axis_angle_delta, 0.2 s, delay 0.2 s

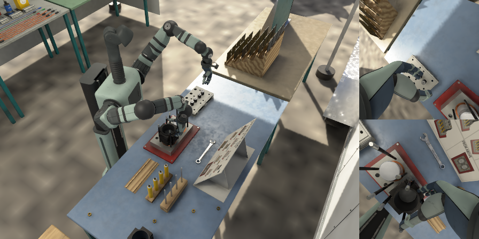R 361 -25 207, -80 17 -57, 56 -10 -82, 81, tips 13 -10 103, 18 80 107, 3 90 105, -11 91 102. L 457 312 281, -14 -56 -82, -21 -79 57, 40, tips 12 -13 104, 20 -65 105, 6 -66 106, -8 -34 55. Base. Camera 747 -1024 1428, -22 64 -74, 95 31 -1

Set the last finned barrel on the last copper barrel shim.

right position: 0.7 -6.3 2.6; rotation: -0.05 0.05 1.00 7.7; thumb: 0.0 0.0 0.0; index: 0.0 0.9 -0.3; middle: 0.0 -0.1 0.0; ring: 0.0 0.0 0.0
left position: 0.0 0.0 0.0; gripper: 4.0; thumb: 0.0 0.0 0.0; index: 0.0 0.0 0.0; middle: -0.1 -0.1 0.0; ring: 0.0 0.0 0.0
base: 0.0 0.0 0.0
